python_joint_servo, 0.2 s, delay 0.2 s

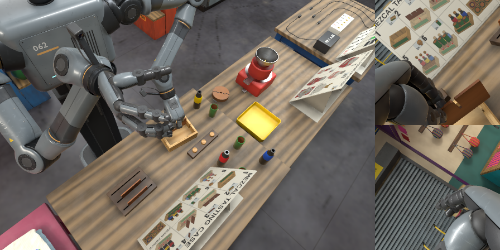R joints 43 10 -37 126 -23 -73 136, 538 52 652, 60 79 14, 80 -60 1, 96, tips 17 -13 122, 29 106 123, 6 107 125, -18 107 121. L joints -2 86 -61 139 -19 -50 92, 357 229 126, 8 4 -100, -99 12 -8, 0, tips 16 -41 123, 24 -55 124, 6 -55 124, -13 -42 57. Torso joints 817. Camera 748 -98 979, -35 38 -86, 63 78 8
right.servo_j([0.746, 0.180, -0.653, 2.198, -0.406, -1.268, 2.375])
right.gripper.move(0.096)
right.move_thumb(0.017, -0.013, 0.122)
right.move_index(0.029, 0.106, 0.123)
right.move_middle(0.006, 0.107, 0.125)
right.move_ring(-0.018, 0.107, 0.121)
left.servo_j([-0.039, 1.507, -1.060, 2.426, -0.323, -0.874, 1.607])
left.gripper.move(0.000)
left.move_thumb(0.016, -0.041, 0.123)
left.move_index(0.024, -0.055, 0.124)
left.move_middle(0.006, -0.055, 0.124)
left.move_ring(-0.013, -0.042, 0.057)
torso.move(0.817)

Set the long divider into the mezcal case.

right.servo_j([0.747, 0.180, -0.653, 2.198, -0.406, -1.269, 2.375])
left.servo_j([-0.096, 1.595, -1.018, 2.391, -0.370, -0.770, 1.686])
left.move_thumb(0.022, -0.075, 0.104)
left.move_index(0.022, -0.036, 0.115)
left.move_middle(0.006, -0.039, 0.114)
left.move_ring(-0.013, -0.041, 0.058)
